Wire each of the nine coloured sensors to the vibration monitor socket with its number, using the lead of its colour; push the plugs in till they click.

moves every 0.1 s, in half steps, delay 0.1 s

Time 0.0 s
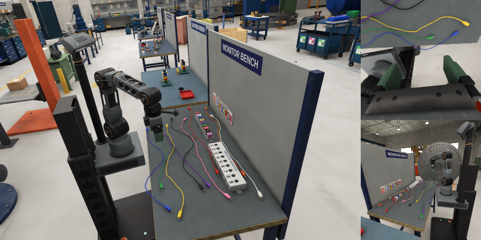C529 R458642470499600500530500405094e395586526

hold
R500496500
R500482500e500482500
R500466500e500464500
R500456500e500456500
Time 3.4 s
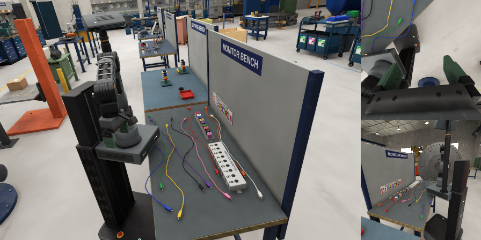C529 R424620432500600501468500405094e407563515

B507499461
R503500500 B505500473
B503500484
R502498501 B502500496
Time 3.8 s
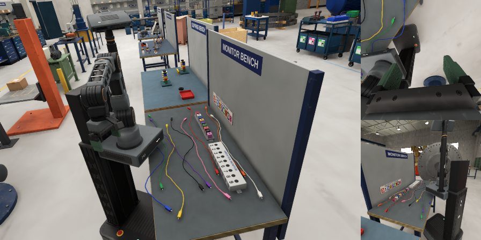C529 R416620428500600501457500410094e408563512

B502500508
B505500522
B508500536
B510500549
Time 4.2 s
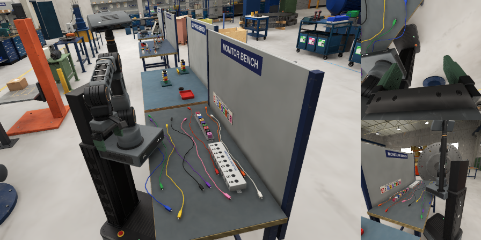C529 R421620428500600501461500408094e410563511

R503500500 B512500559
R501500501 B515501565
B516501572
B517501576
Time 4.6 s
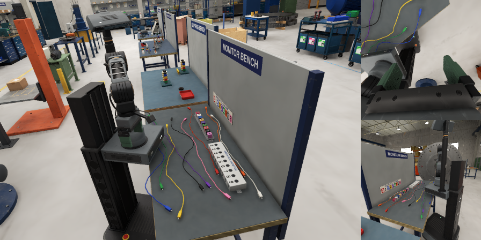C529 R444620432500600500478500402094e417563512

B517501575
B516501574
B515501570
B514501563
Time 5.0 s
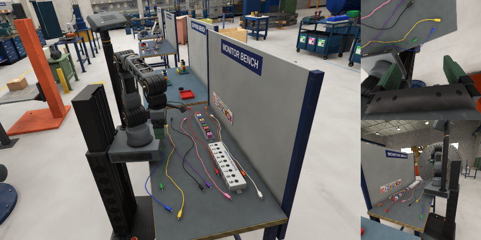C529 R471620444499600500500500400094e427563516

B512501553
B510500542
B507500529
B504500516
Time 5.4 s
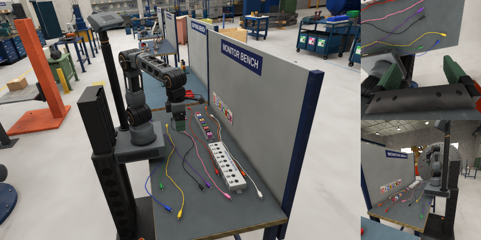C529 R487620455499600500515500401094e433563519

R497500499
R497500497
hold
hold
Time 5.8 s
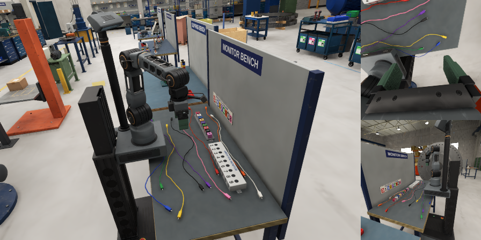C529 R489620456499600500517500401094e434563520

hold
E501500
E516502
E541505
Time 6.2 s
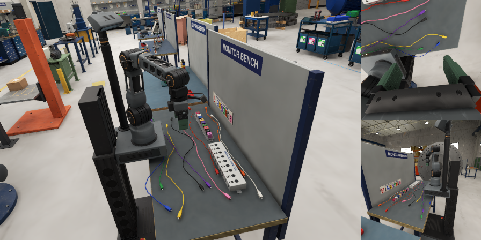C529 R489620456499600500517500401094e434563520

E564508
E570508
E554506
hold
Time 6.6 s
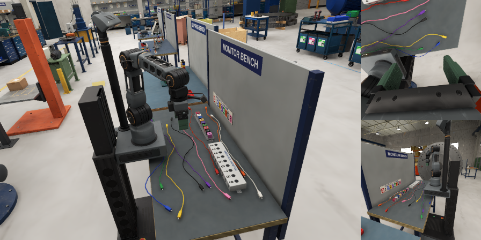C529 R489620456499600500517500401094e434563520

hold
hold
hold
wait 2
R518518503502494506460
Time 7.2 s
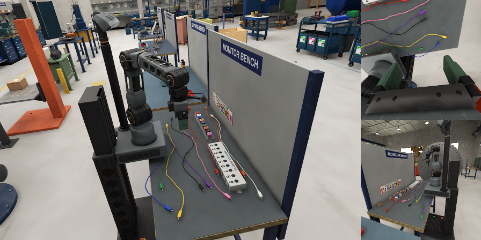C529 R489620456499600500517500401094e434563520

R534540505504486512460
R550556503502482516460
R556562506501480518500
R560568508503482518460
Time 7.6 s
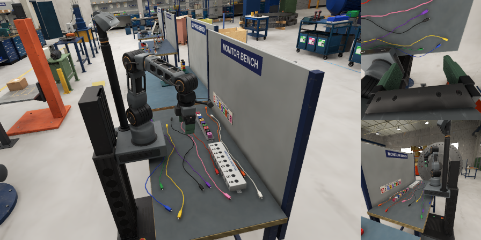C529 R495627456491600501525503403090e440564515

R566574506504484516460
R566574506504488512460
R566574508506490510461
R566572508506494506500
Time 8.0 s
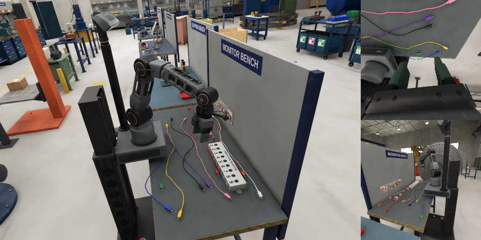C529 R509643458479598502536510407054e455570506

R568572506504496504500
R568572508504498502500
R568574508506502500500
R570574508506506498500
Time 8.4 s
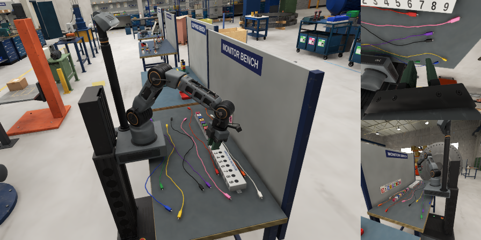C529 R524659459474596505539515409024e471580500

R570574508504508496500
R570574508506510492500
R570574508508512490500
R572572508508516488500
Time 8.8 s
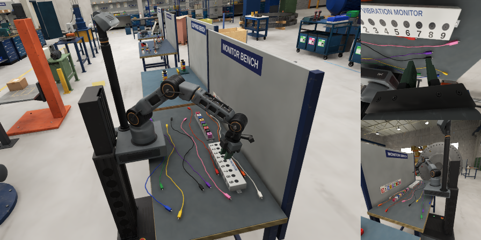C529 R539676461476597511535519408024e484595495

R574570508510520486500
R568564508512524486500
R560558508512524486500
R550546505508518486500
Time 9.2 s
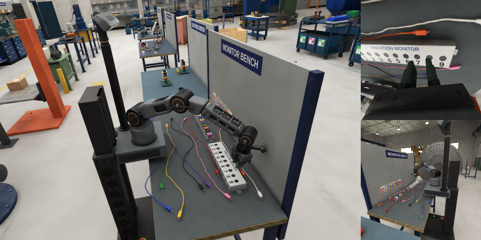C529 R553690463485597519525523406024e493612491

R540536503504510488500
R522518501
hold
R502498500
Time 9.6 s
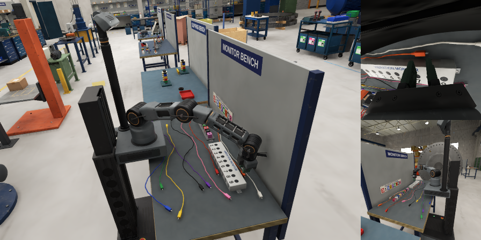C529 R563700464495596526517526405024e496623490

hold
hold
hold
hold
hold
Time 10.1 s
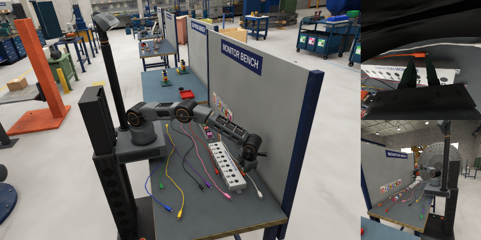C529 R563699464496597526517526405024e496623490

R496530496
R494558494
R496560496
R500542500
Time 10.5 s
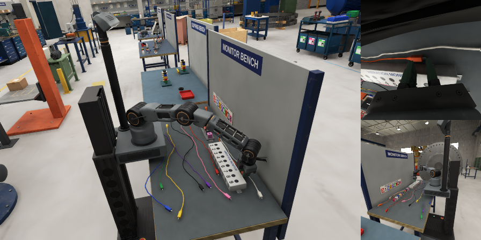C529 R563707463495596526517526405023e496626489

R500526502
R504510500
R514506502
R524506505
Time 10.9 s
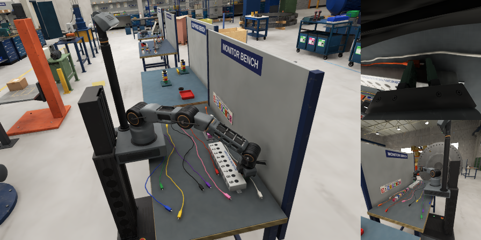C529 R563711463495596526517526405024e497631489

R522506505
R514504506
R510492504
R506480504
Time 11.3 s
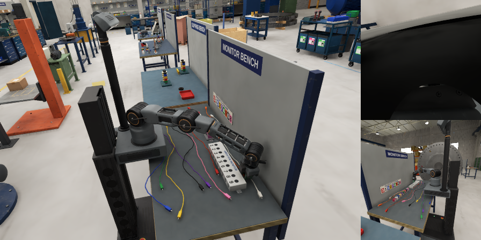C529 R566711464495596526517526405023e498637490

R502480500
R500490500
R500498498
hold
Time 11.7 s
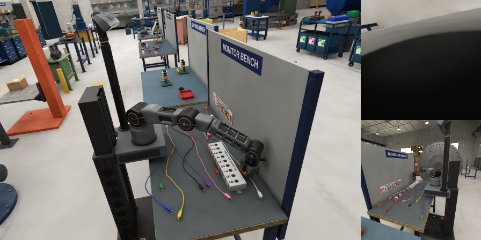C529 R567708464495597526517526405024e498635490

R500496500500498498500
R500476500498488490500
R498452500495478482500
R492442506491472482500
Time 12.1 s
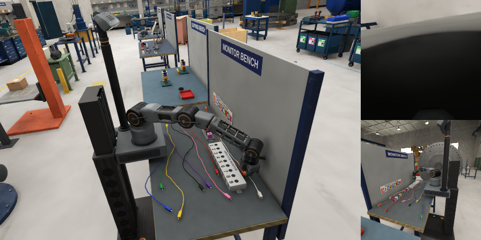C529 R567704464499597525524524406024e497630490

R488450512486468486500
R488458516482468491500
R485462518480468495500
R483470520478468499500
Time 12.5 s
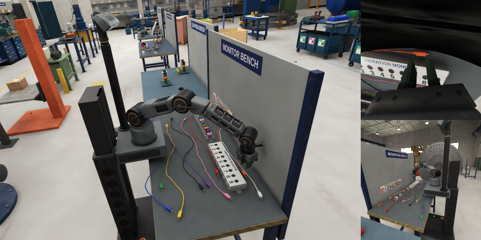C529 R564694467504599514547511413024e494612494

R483478520478468501500
R485484518478470503500
R487486518478470505500
R490490516478470505500
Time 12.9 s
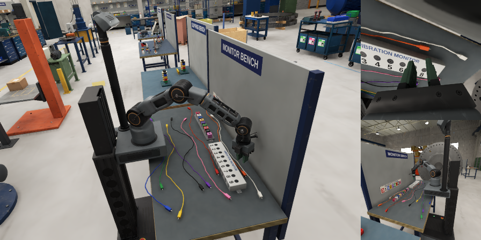C529 R561689471501600498567497426024e491601500

R492494514478470505500
R494498514478470507500
R496500512478472507500
R496504512478470507500
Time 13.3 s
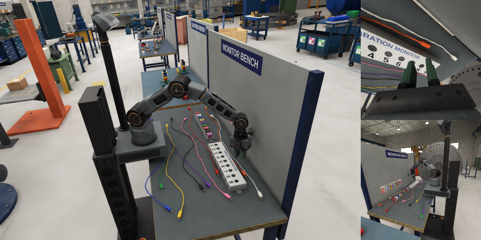C529 R559688474499598481583490445024e490597506

R498506510480470507500
R500508510478470509500
R502512508478470509500
R502514508478472509500
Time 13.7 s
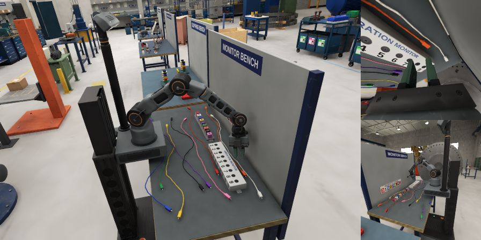C529 R559689476499594467593488464024e491596511

R504516506478472509500
R508518504478470507500
R508520502478470507500
R510522500480472509500
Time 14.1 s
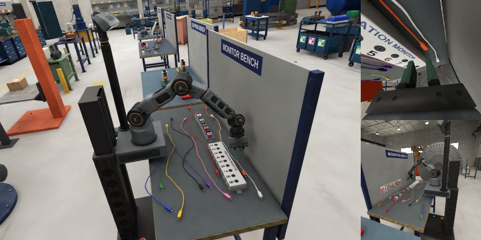C529 R560693477503586449599491491024e493597515

R514524502480472509500
R516528500478470507500
R514528498480474505500
R508518500490484504500
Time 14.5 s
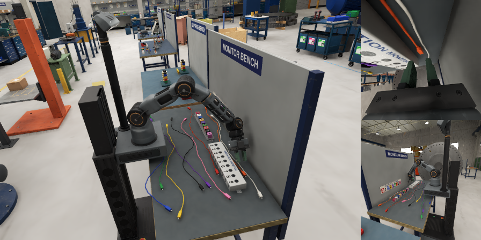C529 R563698477509578439599497511024e496602517

R504506500
hold
hold
hold
hold
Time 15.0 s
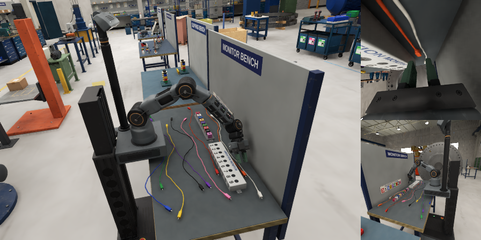C529 R564700477512576436598500518024e497604518

hold
R502506490512498504513
R503510480526496507500
R505512476530494507500
R507512476530494507500
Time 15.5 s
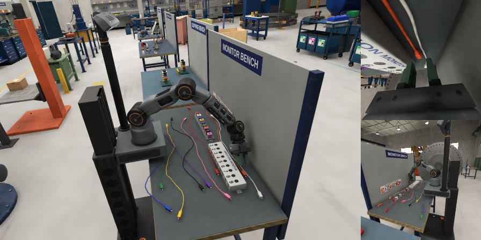C529 R564702474511583446598501520031e497604515

R507512478532494507500
R505512478530494505500
R505524482518496503500
R504536488504496500481
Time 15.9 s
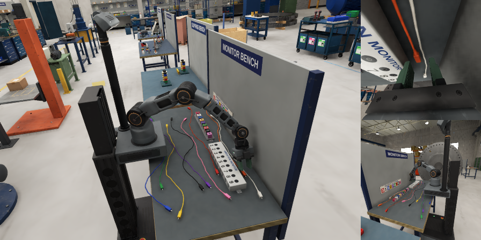C529 R565705469509594466597500524037e496607507

R510524498494486496500
R514506508486474492500
R516498512484468490500
R518496513484468490500
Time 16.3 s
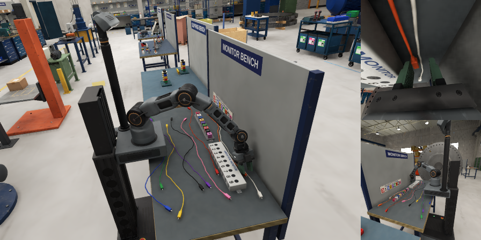C529 R568709470517591462593498538035e497609506

R516496510484468490500
R516498512482468489500
R516498512482468489500
R518498513484468490500
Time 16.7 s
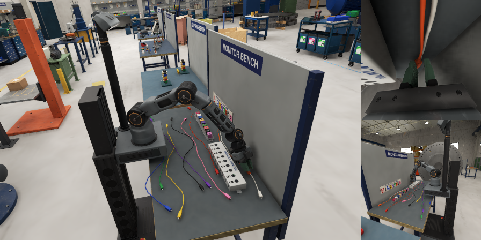C529 R571709472532585458582498557018e497607509

R518496513484468490500
R514498514484470490500
R506506512490480494500
R500512508
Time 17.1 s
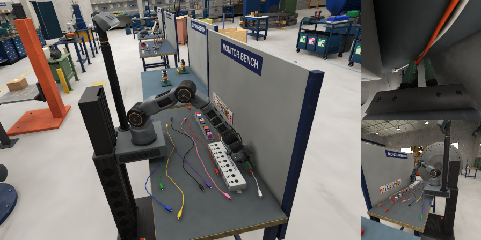C529 R575708475550576458565500576018e497606510

R500512504
R502512504502500500482
R502510504
hold
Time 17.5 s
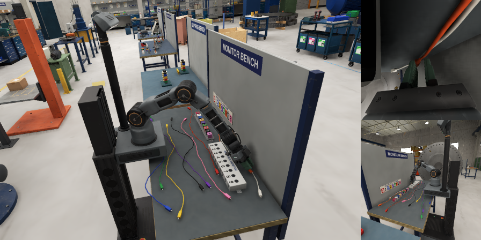C529 R574709476551575458564500577018e497606510

hold
hold
R502504494
hold
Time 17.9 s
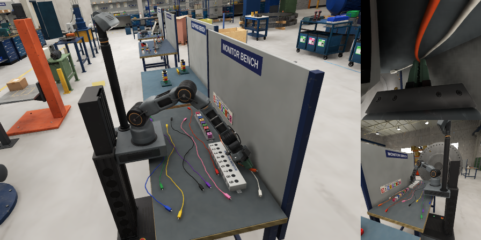C529 R574709476551575458564500577002e497606510

R500504496
hold
hold
hold
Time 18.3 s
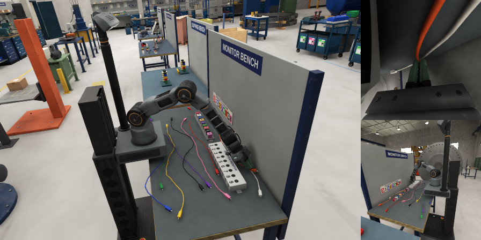C529 R574709476551575459564499577002e497606510

hold
hold
R498494498
R494482496
R490470494
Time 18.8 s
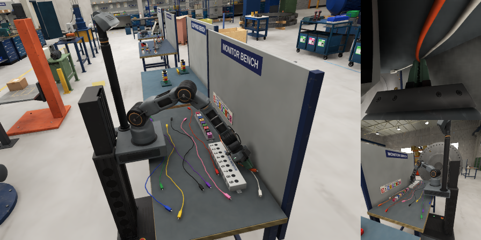C529 R574709476551575458564500577002e497606510

R486464492
R490476494
R498492498
hold
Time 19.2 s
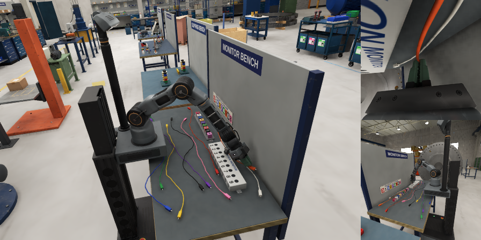C529 R572703475551576458564500577002e494600510

hold
hold
R490482492498516498500
R478464485498530496500
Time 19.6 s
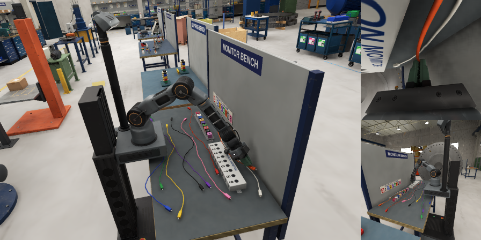C529 R572703475551576458564500577002e494600510

R468462483498536496500
R465474479498536498500
R461486477500538500500
R457490475500538502500
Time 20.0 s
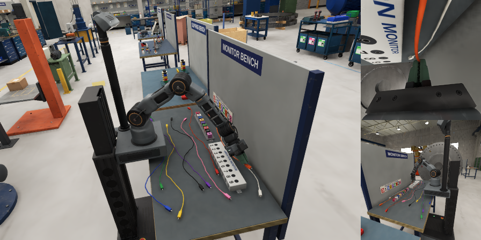C529 R565695470539574444583499556002e491596512

R455498475500538502500
R457506475500536502500
R459512473500536502500
R463514473500534502500
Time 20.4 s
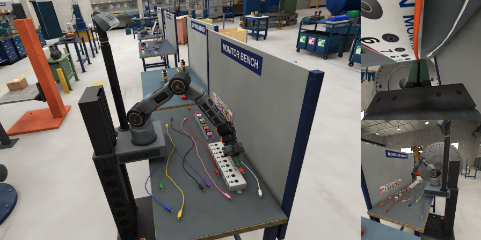C529 R555695465520574436595499530002e490595511

R478518483500522502500
R492520496
R500514500
R500508500500500500520
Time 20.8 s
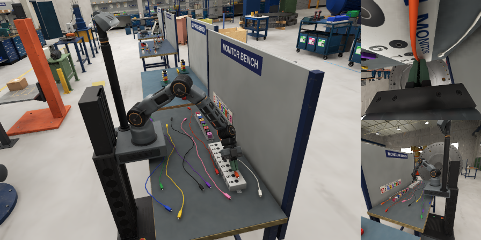C529 R551699462511574434599500517002e492598510

R500504500
hold
hold
hold
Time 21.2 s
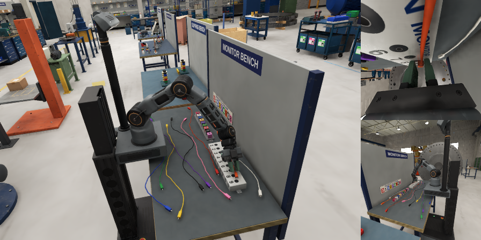C529 R551700462511574434599500517018e492598510

hold
hold
hold
hold
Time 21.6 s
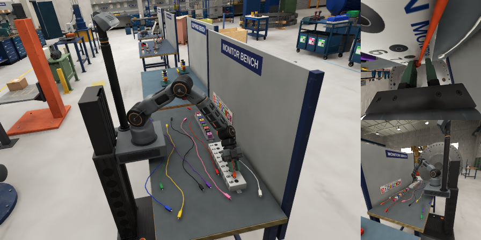C529 R551700462511574434599500517022e492598510

hold
R498498500498514500506
R494498498496530500500
R494500500496536500500
R492500500496534500500
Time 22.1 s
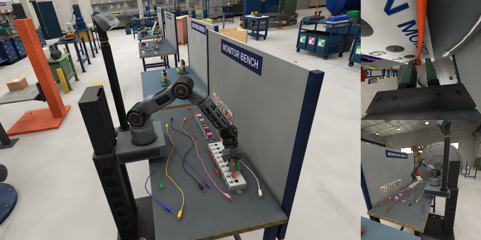C529 R550700462501573432600500502022e493600510

R496498500498522500500
hold
R500500500
hold
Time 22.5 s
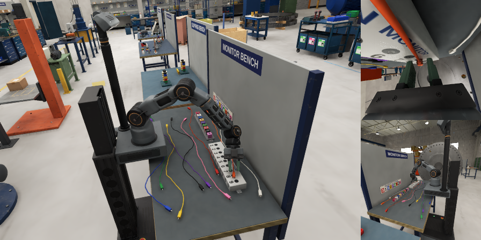C529 R549700462492572431599500489028e495603510

hold
hold
R496500488498510500500
R491502478496518500500
R493504480
